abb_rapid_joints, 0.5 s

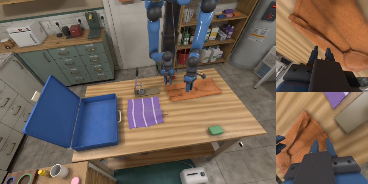R joints -8 -5 130 -2 -104 39, 442 -172 63, 36 2 -93, -48 -85 -20, 28. L joints -32 23 95 -8 -103 -118, 546 -39 70, 29 -3 -96, -53 83 -18, 28. Torso joints 681. Base. Camera 1157 -458 837, -66 2 -75, 13 99 -8
T_ROB_R: MoveAbsJ [-8.2,-5.4,130.2,-2.1,-103.8,38.6], vmax, fine, tool0;
T_ROB_R: g_MoveTo 27.8;
T_ROB_L: MoveAbsJ [-31.7,23.0,95.3,-7.5,-103.2,-117.6], vmax, fine, tool0;
T_ROB_L: g_MoveTo 28.0;
Set_torso [681.4];
Set_base [0.0,0.0,0.0];

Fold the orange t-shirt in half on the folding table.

T_ROB_R: MoveAbsJ [-7.8,-3.6,127.8,-1.0,-108.6,21.7], vmax, fine, tool0;
T_ROB_L: MoveAbsJ [-34.4,35.1,74.1,-2.4,-101.6,-130.6], vmax, fine, tool0;
Set_base [0.0,-0.1,0.0];
